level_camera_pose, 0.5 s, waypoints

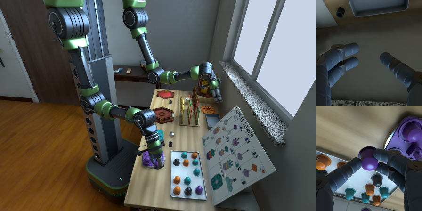R 11 634 510, 12 99 6, -45 0 89, 18, tips 0 -19 145, 12 15 146, -12 17 147. L 410 509 922, 47 86 -19, 38 0 93, 31, tips 0 24 146, 12 -23 147, -12 -23 147. Base. Camera 722, 1 53 85, 100 -3 0
R503658377512599506455500589018t500500500i500500500m500500500 L603627481547586481538500593031t500500500i500500500m500500500 B500500500

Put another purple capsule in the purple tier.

R489659403512599502484500599003t500505498i500497499m500495498 L603627481547587481538500593031
